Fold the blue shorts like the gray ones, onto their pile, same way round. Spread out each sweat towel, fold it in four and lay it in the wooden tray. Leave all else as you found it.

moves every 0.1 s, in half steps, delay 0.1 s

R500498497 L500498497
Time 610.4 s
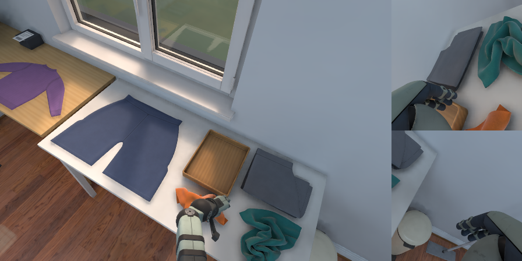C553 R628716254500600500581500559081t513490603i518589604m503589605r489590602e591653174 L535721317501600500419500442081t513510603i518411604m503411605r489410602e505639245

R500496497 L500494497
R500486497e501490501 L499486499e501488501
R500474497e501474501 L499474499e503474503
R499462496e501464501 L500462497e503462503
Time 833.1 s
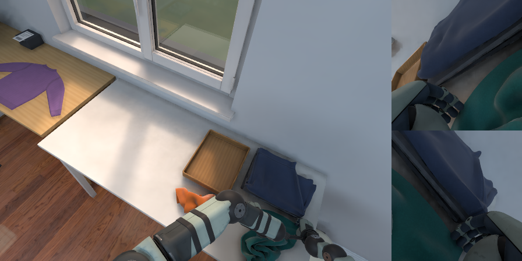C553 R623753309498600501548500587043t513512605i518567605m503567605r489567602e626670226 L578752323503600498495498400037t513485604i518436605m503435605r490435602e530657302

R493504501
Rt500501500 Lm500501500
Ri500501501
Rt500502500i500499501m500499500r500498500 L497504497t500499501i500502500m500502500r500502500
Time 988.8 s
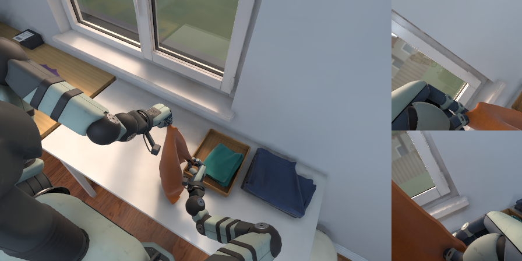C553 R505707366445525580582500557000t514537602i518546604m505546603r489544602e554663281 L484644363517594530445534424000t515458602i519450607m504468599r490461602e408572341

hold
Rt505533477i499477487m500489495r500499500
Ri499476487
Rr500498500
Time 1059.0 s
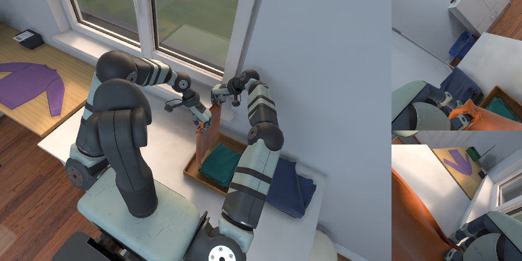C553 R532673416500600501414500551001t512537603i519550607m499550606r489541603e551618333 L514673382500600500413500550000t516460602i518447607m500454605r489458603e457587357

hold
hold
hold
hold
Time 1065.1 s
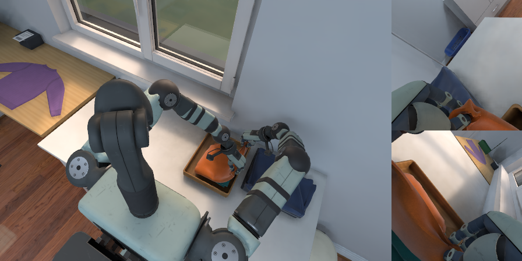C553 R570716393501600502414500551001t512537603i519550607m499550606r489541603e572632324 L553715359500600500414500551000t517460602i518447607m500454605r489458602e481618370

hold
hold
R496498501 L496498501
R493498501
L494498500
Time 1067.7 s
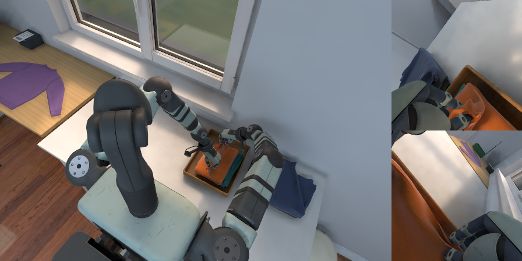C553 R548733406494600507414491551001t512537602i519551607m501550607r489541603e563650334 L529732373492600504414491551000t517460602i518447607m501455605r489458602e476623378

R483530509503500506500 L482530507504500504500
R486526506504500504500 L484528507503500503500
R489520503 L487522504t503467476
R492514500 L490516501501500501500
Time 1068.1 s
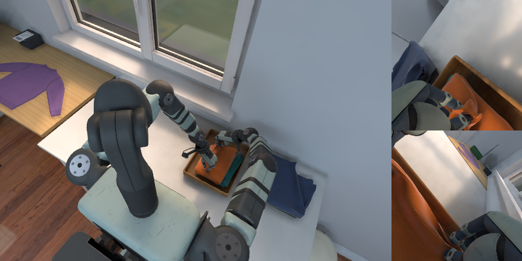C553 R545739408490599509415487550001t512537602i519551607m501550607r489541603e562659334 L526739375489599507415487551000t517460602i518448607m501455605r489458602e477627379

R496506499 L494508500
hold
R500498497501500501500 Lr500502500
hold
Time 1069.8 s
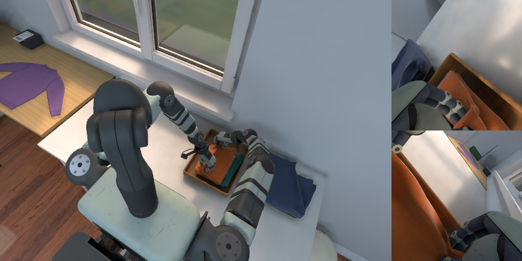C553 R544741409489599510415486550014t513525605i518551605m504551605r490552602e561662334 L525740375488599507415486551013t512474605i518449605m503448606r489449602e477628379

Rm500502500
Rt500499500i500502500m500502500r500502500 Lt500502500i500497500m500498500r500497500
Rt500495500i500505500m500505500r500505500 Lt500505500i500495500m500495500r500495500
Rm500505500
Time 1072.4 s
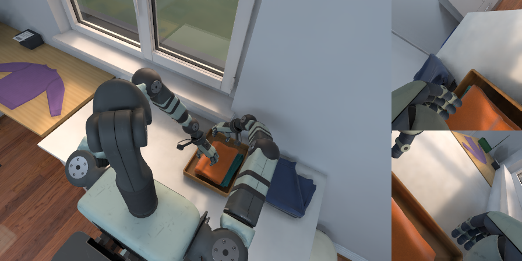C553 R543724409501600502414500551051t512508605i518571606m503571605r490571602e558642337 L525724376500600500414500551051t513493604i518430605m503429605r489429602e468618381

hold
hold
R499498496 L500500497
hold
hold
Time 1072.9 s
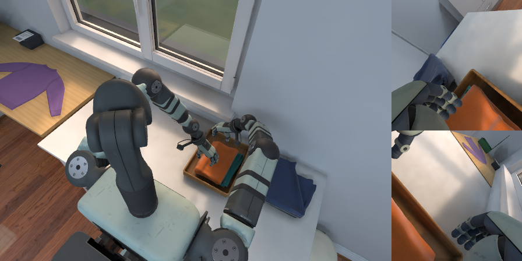C553 R543724409501600502414500551051t512508605i518571606m503571605r490571602e558642337 L525724376500600500414500551051t513493604i518430605m503429605r489429602e468618381

hold
R504500493t500499500i500501500m500501500r500501500 L504502496i500499500r500499500
R510504490t500498500i500502500m500502500r500502500 L511506492m500499500
R517510486t500497500i500503500m500503500r500503500 L518510490t500504500i500495500m500495500r500496500
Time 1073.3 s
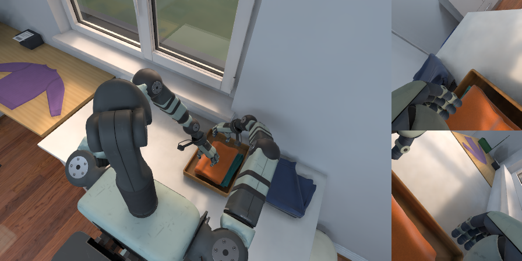C553 R544725409501600502414500551052t512507605i518572606m503572605r490572602e558642336 L525725375500600500414500551051t513493604i518429605m503429605r489428602e468618381

R521516482i500502500m500502500 L524514487t500501500i500499500m500499500r500499500
R523520480t500496500i500504500m500504500r500504500 L525520486t500504500i500496500m500496500r500497500
R521524482t500498500i500502500m500502500 L523524489t500501500i500499500m500500501r500499500
R517526486499500499500t500495500i500505500m500505500r500505500 L518526490t500504500i500496500m500496500r500496500
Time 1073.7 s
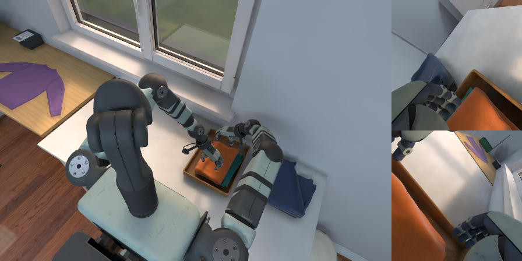C553 R549729405501600502414499551059t512504605i518575606m503575605r490575602e561643335 L531729373500600500414500551057t513495604i518426605m503426605r489426602e472622381

R511526489t500497500i500502500m500502500r500502500 L513528493t500501500i499500500m500499500r500499500
R504528493t500496500i500504500m500504500r500503500 L507528496t500504500i500497500m500496500r500496500
R501528496r500502500 L500530497t500506500i500494500m500494500r500494500
R497532497 L499532499t500508500i500492500m500492500r500492500
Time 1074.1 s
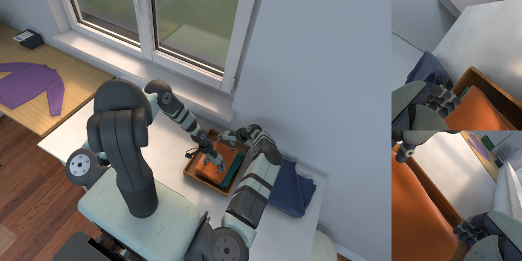C553 R551735404501600502414500551067t512500605i518579606m503579606r489579602e562648335 L534735372500600500414500551063t512498604i518423605m503423605r489423602e476628381

R497532497 L499534499
R497532497 L497532500i500497500
R499528499 L496528499
R497520497t501503500m500499500r500498500 L497522497
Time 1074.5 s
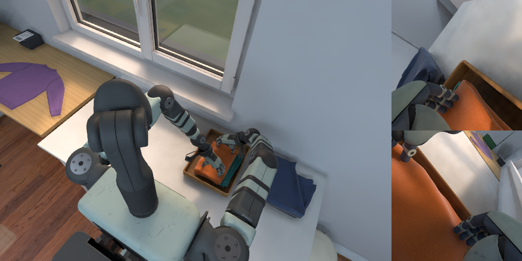C553 R551742404501600502414500551069t512499605i518580606m503580605r489580602e561655335 L533742372500600500414500551077t512506604i518416605m503416605r489416602e477634382

R497514497t501508501i500497501m500498500r500496500 L499516499
R497508497t500513501i500494501m500496500 L499508499
Rt500511501r500496500 Lt501500501
Rt500505500i500498500m500498500 Lt502500501
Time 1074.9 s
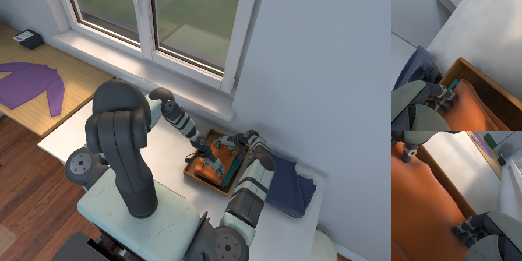C553 R551744404501600502414500551059t513506605i518577606m503577605r490577602e560659335 L534744372500600500414500551077t511506604i518416605m503416605r489416602e478637382

Rt500500499r500498500
Rt500498499i500500499r500498500 Lr500499500
Rr500498500 Lt503499500m501499500
Ri500499499m500498500r500497500
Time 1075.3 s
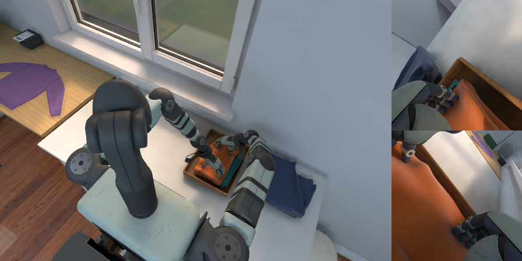C553 R551745404501600502414500551058t513506605i518577606m503577605r490574602e560659335 L534744372500600500414500551077t511506605i518416605m503416605r489415602e478637382

Ri500498500r500497500
Rm500498500r500497500
Rm500498500 Lm500499501
R500498497 L497500497t503499501
R500486497 L497488497i499499501e492494506
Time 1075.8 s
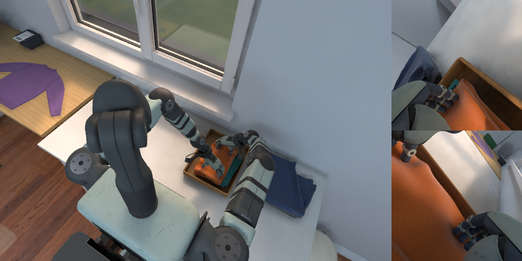C553 R551745404501600502414500551058t513506605i518576605m503575605r490570602e560659335 L534744372500600500414500551078t512506604i518416605m504415605r489415602e478637382

R500470497 L497474497
R499454496 L499456499
R497440494t500499500 L497440497t501500500
R494430492t500497500i500502500m500502500r500503500 L496430493t499501499m500500499
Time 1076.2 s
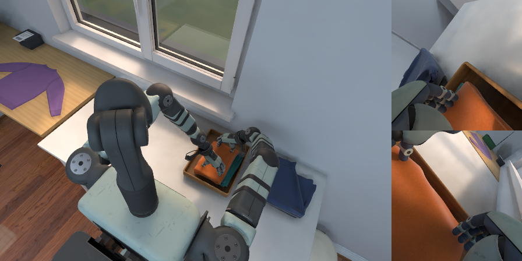C553 R551738404501600502414500551057t513506605i518575606m503574605r490570602e561653335 L533738372500600500414500551077t515505605i517415605m504415606r489415602e476632382

R492426489499500501500i500501500r500505500 L492428489t498502499r500499500
R487426482t500493500i500505500m500506500r500510500 L484428484
R484428476499500501500t500497500i500501500m500503500r500506500e506432483 L480428477t499502500i501499500m500499500r500499500
R482430473499500501500t500495500i500504500m500505500r500507500e504432479 L477430475r500499500
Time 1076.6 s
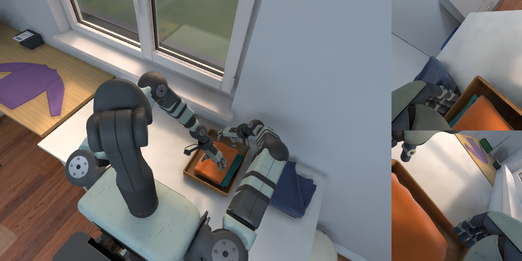C553 R550722401501600501414500551065t513501605i518578606m503578605r490577602e562637333 L531722370500600500414500551079t513507604i517415605m504415605r489414602e472619379

R479434470 L475434472i500499500m500498500r500499500
R479434467t500494500i499506500m500506500r500506500 L473436470t500501500i500499500r500498500
R479440465t500497500i499502500m500502500r500502500 L470440467t500502500i500498500m500498500
R477442463t500496500i500504500m500505500r500505500 L469442466m500498500r500498500
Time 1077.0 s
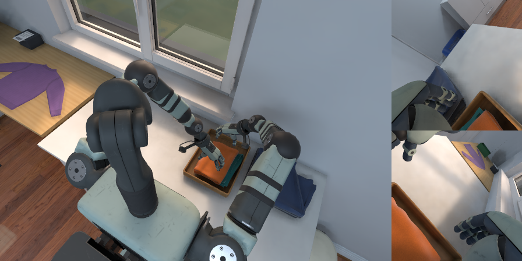C553 R546708395500600501414500551075t513496605i518583606m503583606r490583602e562621328 L526708364500600500414500551081t513508604i518413605m504413605r489413602e466605374

R476444462 L466444463
R476448462t500495499i500506499m500506500r500506500 L467450462t500501500i500498500m500498500r500499500
R477458463t500498499i500502499m500502499r500502500 L469458466i500499500m499500500
R482470470t500497499i500503499m500503500r500503500 L476470473t500501500i500499500m500499500r500499500
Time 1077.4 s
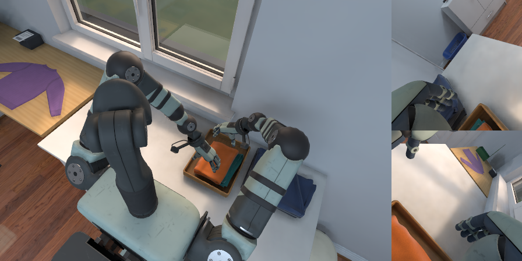C553 R541697387501600501414500551081t513492604i518588605m503588606r489588602e559608322 L519697356500600500414500551081t513510604i518411604m504411605r489411602e458594367

R487480482 L484480482
R494490492 L492490492
hold
hold
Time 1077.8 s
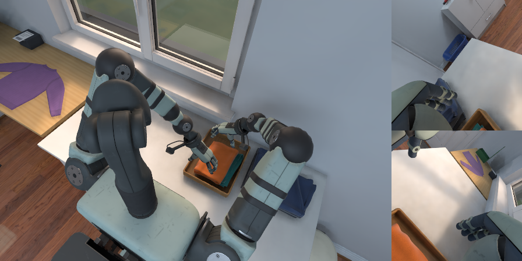C553 R539694384500600500414500551081t513490603i518589604m503590606r489590602e557603318 L516694353500600500414500551081t513510603i518411604m503411605r489410602e454590364

hold
hold
R497498497
hold
hold
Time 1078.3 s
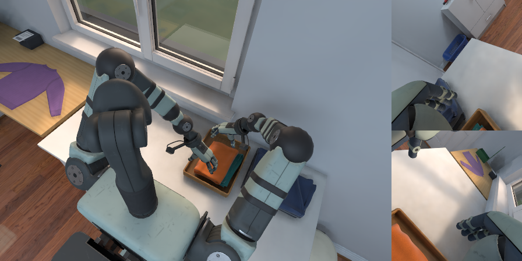C553 R539694384500600500414500551081t513490603i518589604m503590606r489590602e557603318 L516694353500600500414500551081t513510603i518411604m503411605r489410602e454590364

hold
hold
hold
hold
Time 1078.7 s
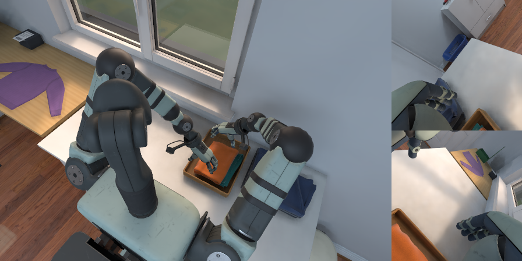C553 R539694384500600500414500551081t513490603i518589604m503590606r489590602e557603318 L516694353500600500414500551081t513510603i518411604m503411605r489410602e454590364

hold
hold
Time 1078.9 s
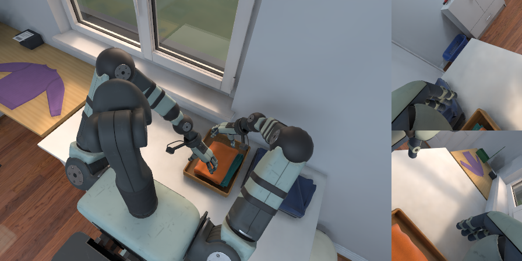C553 R539694384500600500414500551081t513490603i518589604m503590606r489590602e557603318 L516694353500600500414500551081t513510603i518411604m503411605r489410602e454590364

hold
hold
hold
hold
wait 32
done
